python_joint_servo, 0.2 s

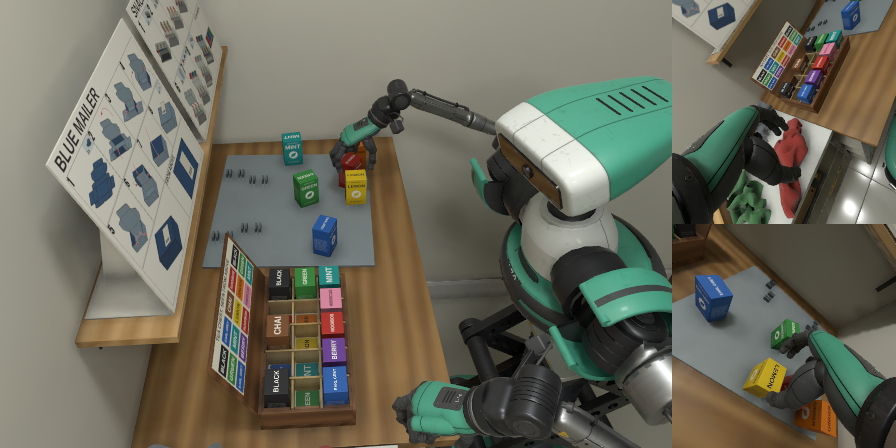R joints 141 128 -110 124 76 -77 1, 356 -504 122, 0 1 -100, 100 -7 0, 65, tips 15 7 124, 24 87 125, 7 87 125, -10 40 66, -21 39 59. L joints 113 101 -74 130 112 -76 -7, 376 297 243, 0 0 -100, -77 64 0, 60, tips 15 -9 125, 24 -84 126, 6 -84 125, -10 -40 66, -21 -39 59. Torso joints 190. Base. Camera 571 683 1026, -10 -73 -68, -99 14 -1
right.servo_j([2.461, 2.242, -1.915, 2.160, 1.335, -1.336, 0.011])
right.gripper.move(0.065)
right.move_thumb(0.015, 0.007, 0.124)
right.move_index(0.024, 0.087, 0.125)
right.move_middle(0.007, 0.087, 0.125)
right.move_ring(-0.010, 0.040, 0.066)
right.move_little(-0.021, 0.039, 0.059)
left.servo_j([1.975, 1.755, -1.292, 2.272, 1.947, -1.322, -0.121])
left.gripper.move(0.060)
left.move_thumb(0.015, -0.009, 0.125)
left.move_index(0.024, -0.084, 0.126)
left.move_middle(0.006, -0.084, 0.125)
left.move_ring(-0.010, -0.040, 0.066)
left.move_little(-0.021, -0.039, 0.059)
torso.move(0.190)
base.move(0.000, 0.000, 0.000)

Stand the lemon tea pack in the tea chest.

right.servo_j([2.446, 2.258, -1.939, 2.167, 1.318, -1.303, 0.008])
right.move_middle(0.006, 0.086, 0.125)
right.move_ring(-0.010, 0.040, 0.065)
right.move_little(-0.021, 0.039, 0.060)
left.move_middle(0.006, -0.083, 0.125)
left.move_ring(-0.010, -0.040, 0.065)
